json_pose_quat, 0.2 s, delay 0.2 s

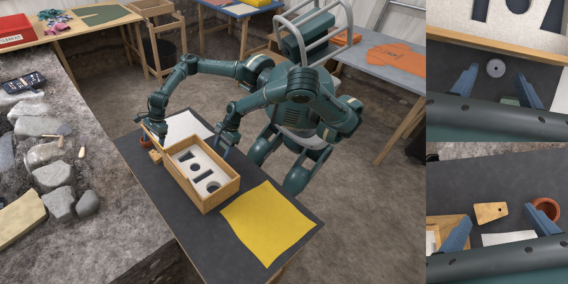R 587 -290 76, 34 5 -94, 14 -99 0, 90. L 375 -76 67, 34 -1 -94, -3 -100 0, 62. Base. Camera 837 462 837, -43 -56 -71, -79 62 0
{"right": {"position": [0.587, -0.290, 0.076], "rotation": [0.013, -0.982, -0.068, -0.176], "gripper": 0.090}, "left": {"position": [0.375, -0.076, 0.067], "rotation": [0.005, 0.985, -0.014, 0.173], "gripper": 0.062}, "base": [0.000, 0.000, 0.000]}

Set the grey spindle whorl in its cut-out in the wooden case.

{"right": {"position": [0.586, -0.290, 0.076], "rotation": [0.014, -0.982, -0.068, -0.176]}, "left": {"position": [0.384, -0.076, 0.028], "rotation": [0.004, 0.985, -0.010, 0.174], "gripper": 0.056}}
